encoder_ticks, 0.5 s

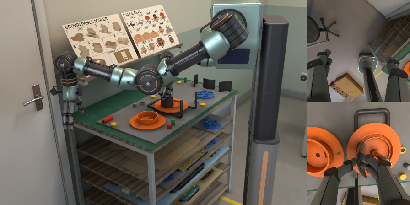R joints -13 33 111 25 -91 132, 374 -390 110, 8 -10 -99, -52 -85 5, 1, tips 0 -11 145, 12 7 146, -12 7 146. L joints 53 0 54 0 -107 90, 657 236 269, 0 0 -100, 0 -100 0, 126, tips 0 75 145, 12 -74 147, -12 -74 147. Torso joints 903. Base. Camera 148 1383 853, 15 -91 -40, -99 -15 -4
1899,2420,3310,2333,1012,3548,1,0,-11,145,12,7,146,-12,7,146,2648,2047,2664,2047,833,3073,126,0,75,145,12,-74,147,-12,-74,147,903,0,0,2048

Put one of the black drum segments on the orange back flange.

1896,2415,3300,2329,1028,3543,0,0,5,137,12,-6,140,-12,-6,140,2648,2047,2663,2047,833,3073,126,0,75,145,12,-74,147,-12,-74,147,903,0,0,2048
